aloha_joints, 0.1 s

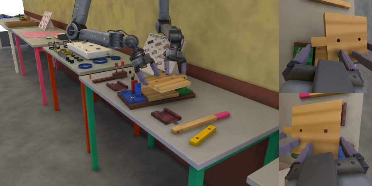R joints -11 19 -21 110 -30 -57 48, 398 -109 979, 42 28 -86, 23 -95 -20, 94. L joints -12 6 -23 106 -14 -62 28, 407 50 979, 42 -29 -86, -24 -95 21, 94. Torso joints 666. Base. Camera 1414 -837 1407, -78 50 -38, 54 84 0
[-0.207, 0.113, -0.399, 1.855, -0.250, -1.080, 0.482, 1.00, -0.198, 0.330, -0.361, 1.917, -0.527, -0.993, 0.842, 1.00, 0.666, 0.000, 0.000, 0.000]

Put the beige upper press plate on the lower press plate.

[-0.316, 0.121, -0.313, 1.939, -0.419, -1.040, 0.486, 1.00, -0.283, 0.378, -0.516, 2.003, -0.246, -0.989, 0.739, 1.00, 0.666, 0.000, 0.000, 0.000]
